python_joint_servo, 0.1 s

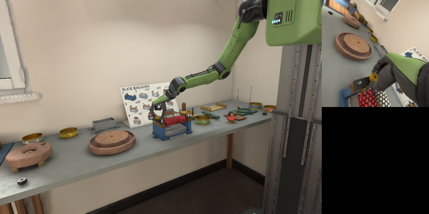R joints -9 38 93 -57 57, 430 -472 127, 4 -12 -99, 73 -67 11, 26, tips 15 27 125, 24 67 125, 7 69 125, -10 41 66. Torso joints 893. Base. Camera 829 452 438, -40 -88 -25, -90 42 -5
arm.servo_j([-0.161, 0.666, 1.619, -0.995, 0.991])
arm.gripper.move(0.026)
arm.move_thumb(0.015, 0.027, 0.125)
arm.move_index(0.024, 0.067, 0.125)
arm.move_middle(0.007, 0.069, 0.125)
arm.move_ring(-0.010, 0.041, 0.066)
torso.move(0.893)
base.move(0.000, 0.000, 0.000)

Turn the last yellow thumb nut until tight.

arm.gripper.move(0.009)
arm.move_thumb(0.016, 0.040, 0.121)
arm.move_index(0.023, 0.061, 0.123)
arm.move_middle(0.006, 0.060, 0.122)
arm.move_ring(-0.010, 0.041, 0.063)
